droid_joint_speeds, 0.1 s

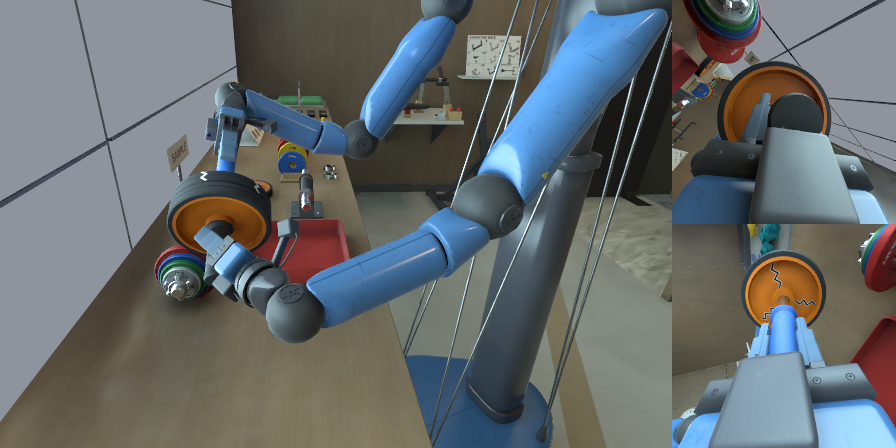R joints 15 25 90 68 -99 7, 610 -147 282, 25 88 -40, 16 -44 -88, 33. L joints 2 30 49 96 -74 26, 668 20 202, 31 -95 5, 58 23 78, 36. Torso joints 722. Base. Camera 727 637 524, -37 -82 -43, -91 40 2

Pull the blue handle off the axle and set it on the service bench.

[-0.06, -0.27, 0.61, -0.40, -0.29, 0.27, 1.00, 0.02, 0.00, 0.00, 0.01, -0.02, 0.00, 1.00, 0.000, 0.000, 0.000, 0.00]
